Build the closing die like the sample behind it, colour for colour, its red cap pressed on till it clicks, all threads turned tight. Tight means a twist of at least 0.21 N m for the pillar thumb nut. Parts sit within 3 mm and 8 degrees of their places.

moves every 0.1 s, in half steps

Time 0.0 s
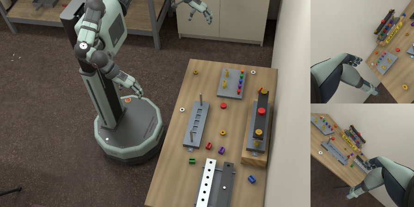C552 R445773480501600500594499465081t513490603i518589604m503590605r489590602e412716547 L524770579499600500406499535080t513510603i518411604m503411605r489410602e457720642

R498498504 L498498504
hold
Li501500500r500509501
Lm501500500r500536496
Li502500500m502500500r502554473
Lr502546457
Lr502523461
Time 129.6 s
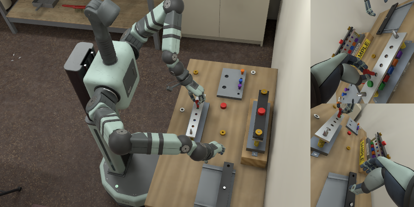C552 R526826428500600500571500571058t513504605i517574605m503575606r490575602e443756406 L514827502504600501414503551013t513475604i520449605m505448605r492465549e495735565

Lt500495499i499502500
Lt501493499i499503500m500503499
Lt501493498r500499499
Lr500499498
L499500502502500501500t500496499
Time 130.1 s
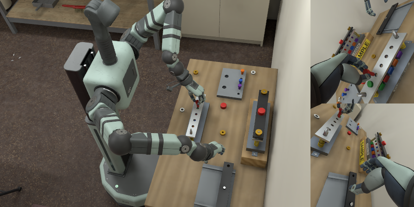C552 R526826428500600500571500571058t513504605i517574605m503575606r490575602e443756406 L514827502504600501414503552013t513474604i520449606m505448605r492465550e495735565

L498500499504500505500t500497499i500502499m500503499r500501500
L498502499505500507500
L500502500507500508500r500501502
L500504500506500505500m500502499
L500510500
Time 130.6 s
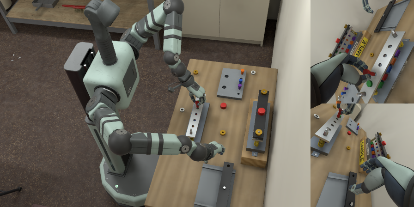C552 R526826428500600500571500571058t513504605i517574605m503575606r490575602e443756406 L514828501499600506414496552013t513475604i520449605m505448605r492466550e495735563

L499512502t500495499m500503499
L498512504t500494499r500499499
L498510504i499502500
L496508503
Lt500495499
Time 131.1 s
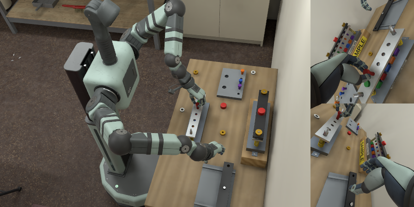C552 R526826428500600500571500571058t513504605i517574605m503575606r490575602e443756406 L514831501499600506414496551013t513474604i520449606m505448605r492465550e496737562

Lt500497499
L499500502i500502499
Lm500502499r500501501
Lt500497499i500501499
L498502504t500496499i500501500r500501502
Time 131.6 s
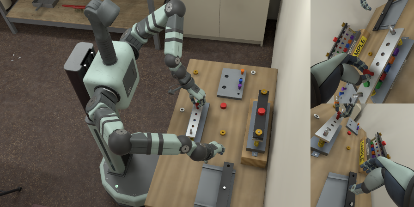C552 R526826428500600500571500571058t513504605i517574605m503575606r490575602e443756406 L514831501499600506414496552013t513475604i520449605m505448605r492465550e496737561

L498510504r500500501
L498520504t500495499i500502500m500503499
L499526502r500499499
L499524502
L497516501t500496499r500500499
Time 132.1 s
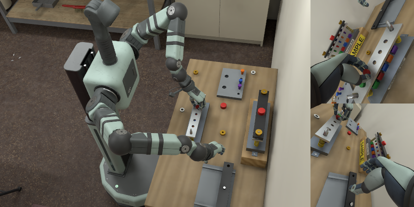C552 R526826428500600500571500571058t513504605i517574605m503575606r490575602e443756406 L514837501499600506414495551013t513474604i520449606m505448605r492465551e498740559

L496508503
L498502504
hold
hold
Lt500498500i500501500m500501500
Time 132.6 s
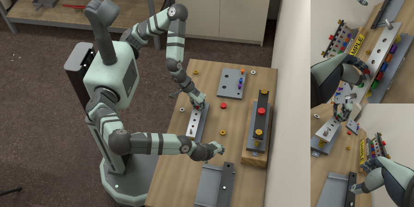C552 R526826428500600500571500571058t513504605i517574605m503575606r490575602e443756406 L514838501499600506414496552013t513474604i520449606m505448605r492465550e499741559

Lt500499500i500499500m500501500
Lt500501500m500499500
hold
Lt500501500i500498500m500498500
Lt500501500
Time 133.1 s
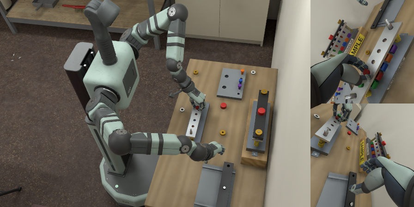C552 R526826428500600500571500571058t513504605i517574605m503575606r490575602e443756406 L514838501499600506414496552016t513476605i520448606m505446605r492465550e499741559

Lt500505500i500493500m500495500
Lt500508500i500487500m500492500r500501503
Lt500506500i500487499m500494500r500501504
Li499489499m500496500r500501504
hold
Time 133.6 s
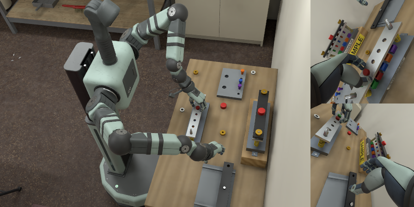C552 R526826428500600500571500571058t513504605i517574605m503575606r490575602e443756406 L514838501499600506414496552032t512482605i520437605m505439605r492466553e499741559

Li500501500r500500502
L501488503i500504501
L508470506i500505501
L532464517
L564474529497500501500e513510563
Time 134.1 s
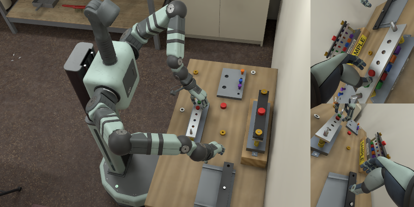C552 R526826428500600500571500571058t513504605i517574605m503575606r490575602e443756406 L518833503499600506414496552032t512483605i520438605m505438605r492466556e498739563

L587488541e520526569
L593500546498500499500
L592506548
L587508550498500499500
L584512555496500498500
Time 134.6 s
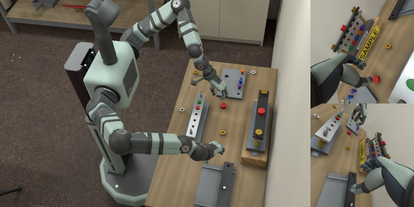C552 R526826428500600500571500571058t513504605i517574605m503575606r490575602e443756406 L543833514498600504415496552032t512483605i520438605m505438605r492466556e502746579

L581514560
L579516566
L572520569499498497500
L565522574e508538538
L561522579496500498500
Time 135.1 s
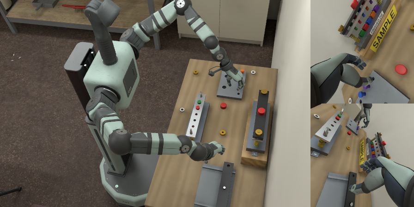C552 R526826428500600500571500571058t513504605i517574605m503575606r490575602e443756406 L564839532499600503414498551032t512483605i520438605m505438605r492466556e504754590

L552524583
L539526586
L527522575498500499500
L516516556
L505508534498500499500
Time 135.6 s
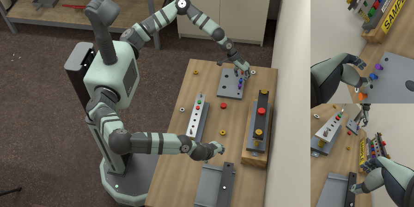C552 R526826428500600500571500571058t513504605i517574605m503575606r490575602e442756406 L574845552499600500414499552032t512483605i520438605m505438605r492466556e503761600

L500502513
hold
L498498499
hold
hold
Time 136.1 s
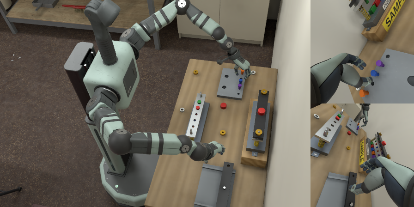C552 R526826428500600500571500571058t513504605i517574605m503575606r490575602e443756406 L575846554500600500414500551032t512483605i520438605m505438605r492466556e503762601

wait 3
L496498498
hold
hold
R497498501
hold
L496506500
